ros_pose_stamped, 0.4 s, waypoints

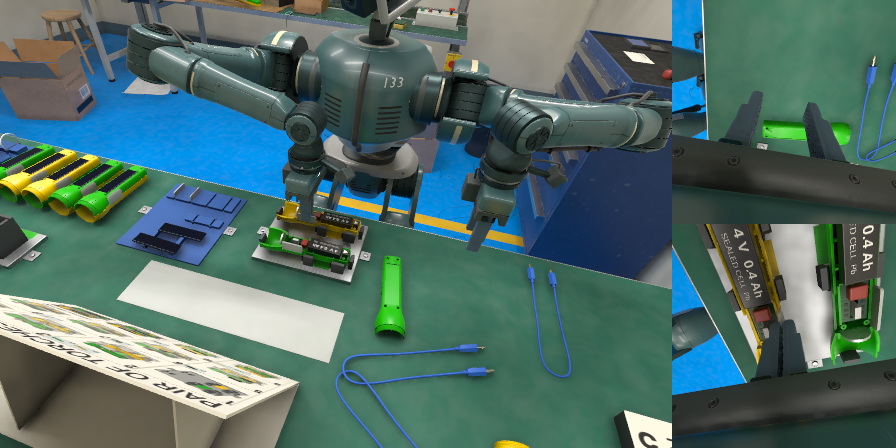R 336 -53 59, -1 1 -100, 100 -1 -1, 2. L 369 271 134, 0 0 -100, 100 1 0, 44. Base. Camera 894 137 571, -72 -16 -67, -27 96 6
right_pose: {position: {x: 0.3357, y: -0.0532, z: 0.0589}, orientation: {x: -0.710, y: -0.704, z: 0.000, w: 0.005}}
right_gripper: {position: 0.0016}
left_pose: {position: {x: 0.3693, y: 0.2713, z: 0.1337}, orientation: {x: 0.704, y: 0.710, z: 0.001, w: 0.002}}
left_gripper: {position: 0.0441}
base: {forward: 0.0000, left: 0.0000, turn_left: 0.000}

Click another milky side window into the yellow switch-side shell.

right_pose: {position: {x: 0.3358, y: -0.0530, z: 0.0486}, orientation: {x: -0.710, y: -0.704, z: 0.000, w: 0.005}}
right_gripper: {position: 0.0003}
left_pose: {position: {x: 0.3693, y: 0.2715, z: 0.1336}, orientation: {x: 0.704, y: 0.710, z: 0.001, w: 0.002}}
